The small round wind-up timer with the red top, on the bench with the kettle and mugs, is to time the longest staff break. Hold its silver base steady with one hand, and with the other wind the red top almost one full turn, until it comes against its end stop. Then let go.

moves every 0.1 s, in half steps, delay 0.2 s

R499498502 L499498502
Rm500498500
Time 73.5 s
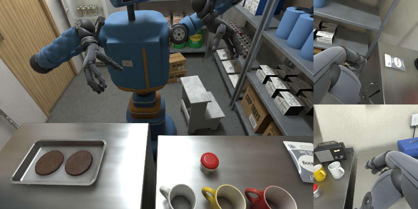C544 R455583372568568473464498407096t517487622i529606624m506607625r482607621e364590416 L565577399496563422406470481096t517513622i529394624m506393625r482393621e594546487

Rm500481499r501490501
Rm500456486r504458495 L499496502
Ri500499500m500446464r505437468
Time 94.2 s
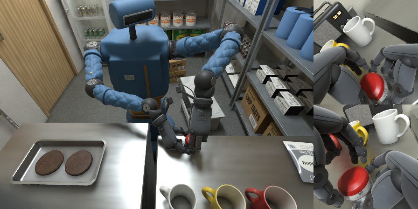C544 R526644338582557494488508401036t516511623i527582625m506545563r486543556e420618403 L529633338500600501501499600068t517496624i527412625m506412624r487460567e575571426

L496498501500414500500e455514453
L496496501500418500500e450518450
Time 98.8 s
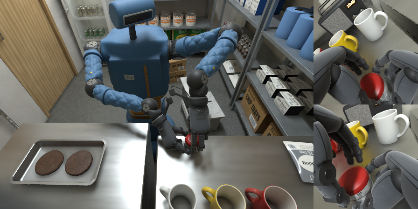C544 R526644338582557494488508401036t516511623i527582625m506545563r486543556e420618403 L529633338500600500484500599067t517495624i527412625m506412624r487460567e574570425

Rt503516499i499484498 L497498503502428499500e451516454
L497498503502446499500t500501500i500501500m500501501e462520463
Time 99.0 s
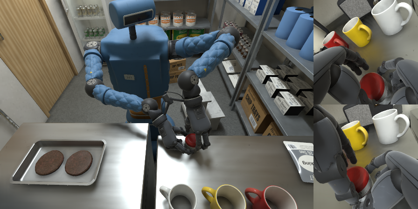C544 R526644338582557494488508401036t516511623i527582625m506545563r486543556e420618403 L529633338499600500453500588067t517495624i527412625m506412624r487460567e571572421

L497502503500468500500t500495500i499506500m500505501
Rt502517498i499483497 L497506503t500490500i499510500m500505500
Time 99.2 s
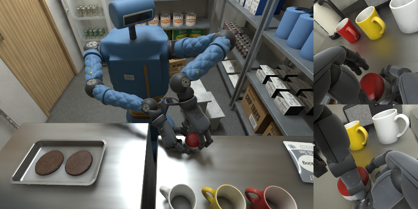C544 R526644338582557494488508401036t516511624i527582625m506545563r486543556e420618403 L529633338500600500432500574067t517495624i527412625m506412624r487460567e566574416

L499504502t500490500i500505500m500505500
Lt500498500i500504500m500505500
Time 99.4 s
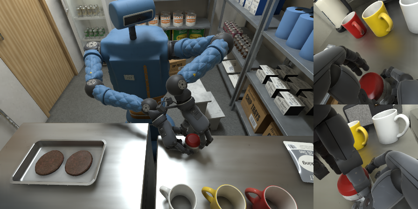C544 R526644338582557494488508401036t517511624i527582625m506545563r486543556e420618403 L529634338499600500426500567058t517491624i527418625m506416625r487460567e563575414

Lt500501500i500501500m500501500
Lt501495499i500504499m500502499r500500499
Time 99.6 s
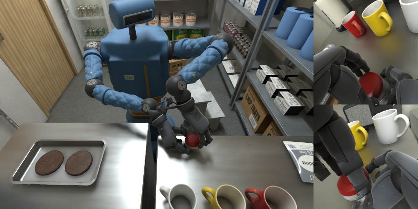C544 R526644338582557494488508401036t517511624i527582625m506545563r486543556e420618403 L529634338499600500426500567054t516489624i527419625m506418625r487460567e563575414

Lr500500497
L497498505500512500500t501493500i500504500m500503500
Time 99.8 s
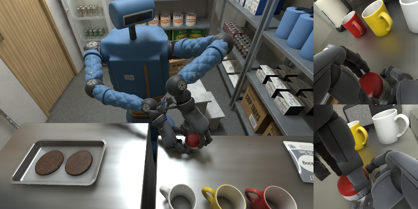C544 R526644338582557494488508401036t517511624i527581625m506545563r486543556e420618403 L529634338500600500426500567054t517489624i527420625m506418625r487460566e563575414

L497498505500530500500t500493500i500504500m500503500r500500498
Rt502516498i499485498 L499498502500550500500i500505500r500499498e541516519
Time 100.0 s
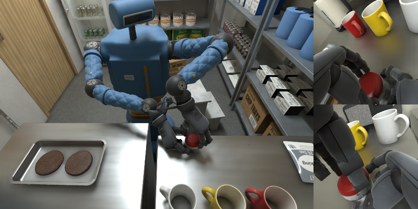C544 R526644338582557494488508401036t517511624i527581625m506545563r486543556e420618403 L529634338500600500427500568053t517489623i527420624m506418624r487460565e563575414

L499498502500570500500
L499498502500580500500
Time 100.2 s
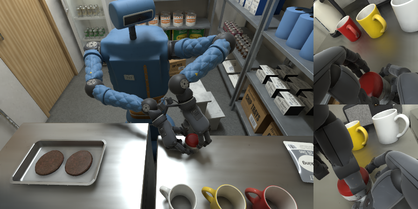C544 R526644338582557494488508401036t516511624i527581625m506545563r486543556e420618403 L529634338500600500442500582053t517488624i527420625m506419625r487459563e569577417

L499498502500582500500
L499498502500580500500e542536521
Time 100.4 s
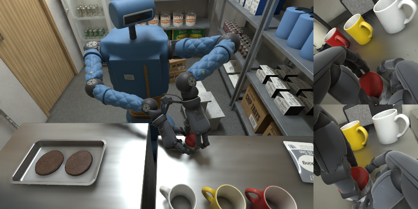C544 R526644338582557494488508401036t516511623i527581625m506545563r486543556e420618403 L529634338500600500470499595053t517488624i527420625m506419625r487459562e575579420

L499498502498578501500
L499498502499576502500
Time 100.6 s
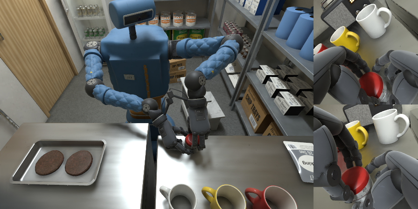C544 R526644338582557494488508401037t516510623i527581625m506545563r486543556e420618403 L529634338500600501500499600052t517488624i527420625m506419625r487459562e580582423

L499498502501576502500
L498498501500576500500e502538485
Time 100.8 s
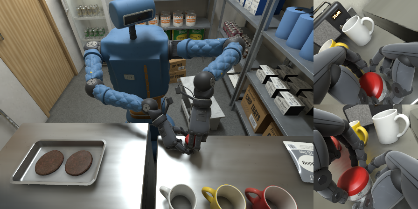C544 R526644338582557494488508401037t516510623i527581625m506545563r486543556e420618403 L529634338500600500522500597052t517488624i527420625m506419625r487459562e582584424

L500498500500574500500
L501498502500572500500
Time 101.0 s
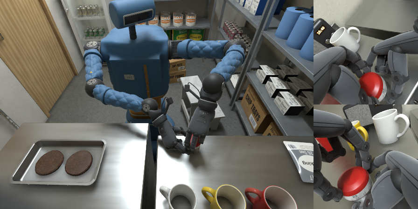C544 R526644338582557494488508401036t517511623i527581625m506545563r486543556e420618403 L529634338500600500556500583052t517489624i527420625m506419625r487459562e583589423

L499500502498566501500e471510467
L499500502500558500500e462496465
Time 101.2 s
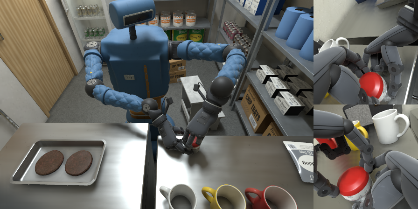C544 R526644338582557494488508401036t517511623i527581625m506545563r486543556e420618403 L529634338500600501572500570052t517489624i527420625m506419625r487459562e583591422

L499498502500550500500e461494466
L498498501500542500500
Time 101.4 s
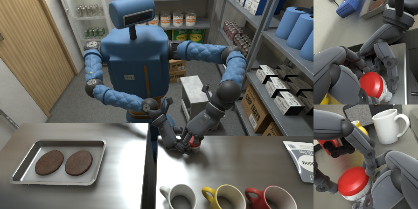C544 R526644338582557494488508401036t517511623i527581625m506545563r486543556e420618403 L529634338500600500589500546052t517489624i527420625m506419625r487459562e578592418

Rt501514499i499486499 L498498501500532500500
Rt500512499i499487499 L496500501500522500500t497493499
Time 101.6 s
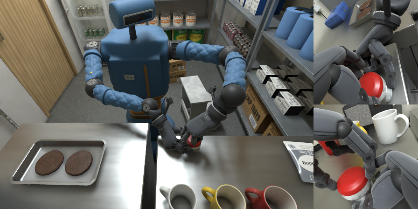C544 R525644338582557494487507401036t517511623i527581625m506545563r486543556e420618403 L529634338499600500594501534052t518489624i527421625m506420625r487459562e577591416

L495500504500512500500
Ri499487499
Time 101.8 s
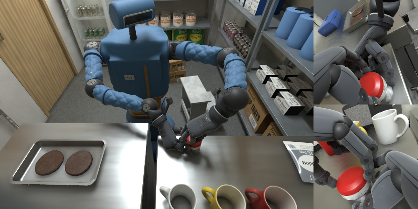C544 R525644338582557494487507401036t517512623i527582625m506545563r486543556e420618403 L529634338499600500597501523051t518489624i526421625m506420625r487459562e573592413

hold
hold
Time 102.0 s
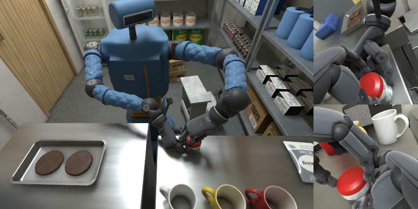C544 R525644338582557494487507401036t517512623i527582625m506545563r486543556e420618403 L529634338499600500598501521051t518489624i526421625m506420624r487459562e573592413

L497498503t498495500i500502500
Rt500509499i499490499 L497496503t500499500i500501500m500501500
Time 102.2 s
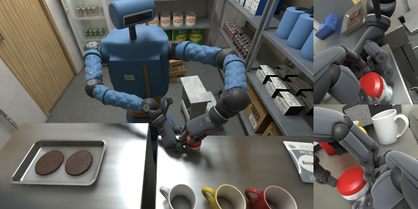C544 R525644338582557494487508401036t517512623i527582625m506545563r486543556e420618403 L529634338499600500598501521051t518489623i526421625m506420624r487459562e573592413

Rt500503500i500497500 L497492503t500501500i500499500m500499500
Rt500499500i500501500 L497488503t500501500i500498500m500498500
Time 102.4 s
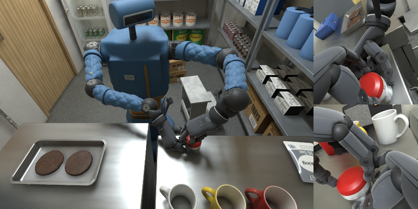C544 R525644338582557494487508401036t516512623i527582625m506545563r486543556e420618403 L529634338499600500598501521052t518489624i526421625m506421624r487459562e573592413

Rt500499500i500501500 L497480503t500502500i500497500m500497500
R495496504t500498500i500501500 L497472503t500503500i500497500m500497500
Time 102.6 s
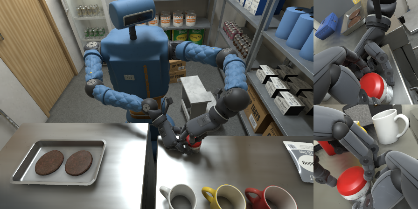C544 R526644338582557494488508401037t516511623i527583625m506545563r486543556e420618403 L529633338499600500598501521054t518490624i527420625m506420624r487459562e573592413

R490496503t500497500i500502500 L497460503t500506500i501492500m500493500r500500502
R484494503t500494500i500505500m500500502r500499502 L497448503t499511500i501488500m500488500r500501503
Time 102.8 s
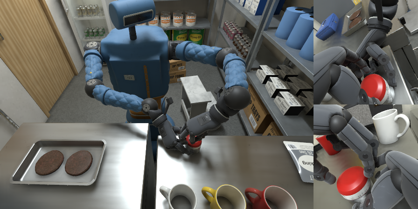C544 R526644338582557494488508401038t516510623i527584625m506545563r486543556e420618403 L529631338499600500598501521056t518491624i527419625m506418624r487459562e572591413

R475488506t501489500i501510500m500499506r500499505 L499440504t499511500i501487500m500487500r500501503
R464482507t501488500i501511500m500498507r500499505 L499438504t499507500
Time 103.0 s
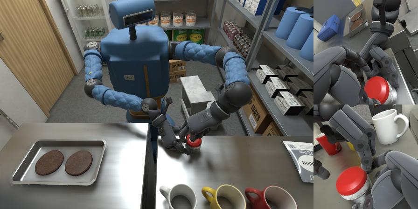C544 R525644338582557494488507401041t516508623i527585625m506545563r486543556e419618403 L529626338499600500598501521064t518494624i527414625m506414625r487459563e571590413

R454476507i501507500m500499507r500499505 L497440503r500500501
R446470508m500500505r500499505 L497448503r500500501
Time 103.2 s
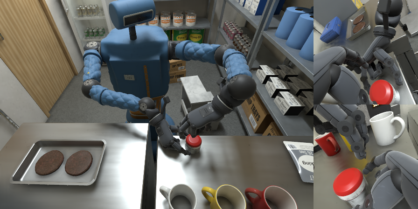C544 R522643339582557494488507401050t517501623i528592625m506544567r487542560e417618402 L529620338499600500598501521081t517502624i528405625m506405625r487460565e570587413

R444466508m500501504r500499504 L497460503
R447466510r500499503 L499472504
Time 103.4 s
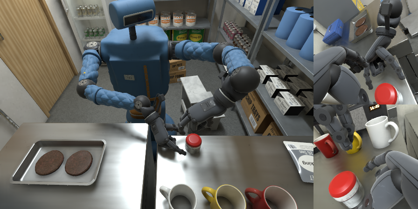C544 R515639339582557494488507401058t517496623i528597625m506543572r487541564e408616401 L529612338499600500598501521084t517504624i528404625m506403625r487460566e566583412

R459472508 L499480504
R473478506 L497486503
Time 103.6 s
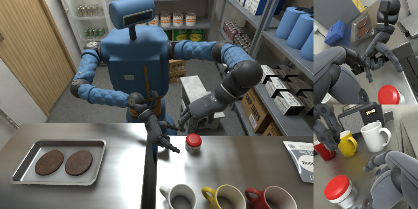C544 R511637340582557494488507401059t517495623i528597625m506544574r487541565e405615400 L529610338499600500598501521084t517504624i528403625m506403625r487460566e566582412

R487488504 L497492503
hold
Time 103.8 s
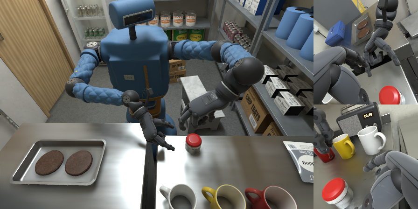C544 R506634341582557494488507401059t517495623i528597625m506544575r487540566e399614400 L529608338499600500598501521084t517504624i528403625m506403625r487460566e564581411

hold
hold
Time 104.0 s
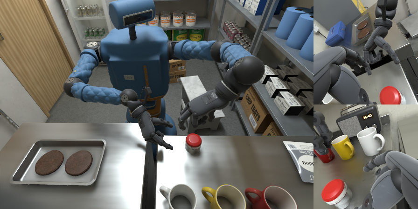C544 R506633341582557494488507401059t517495623i528597625m506544575r487540566e398613400 L529608338499600500598501521084t517504624i528403625m506403625r487460566e564581411

hold
hold
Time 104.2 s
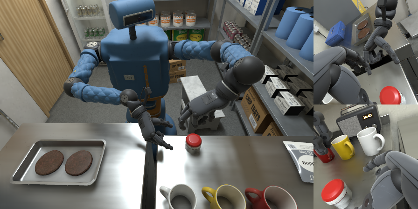C544 R506633341582557494488507401059t517495623i528597625m506544575r487540566e398613400 L529608338499600500598501521084t517504624i528403625m506403625r487460566e564581411

L497500505
hold
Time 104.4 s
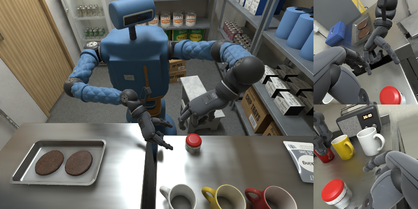C544 R506633341582557494488507401059t517495623i528597625m506544575r487540566e398613400 L529608338499600500598501521084t517504624i528403625m506403625r487460566e564581411

hold
hold
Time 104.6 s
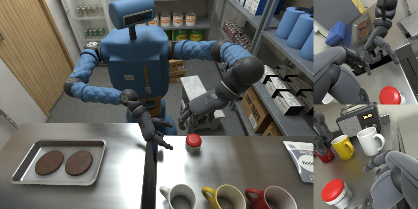C544 R506633341582557494488507401059t517495623i528597625m506544575r487540566e398613400 L529608338499600500598501521084t517504624i528403625m506403625r487460566e565581411

hold
hold
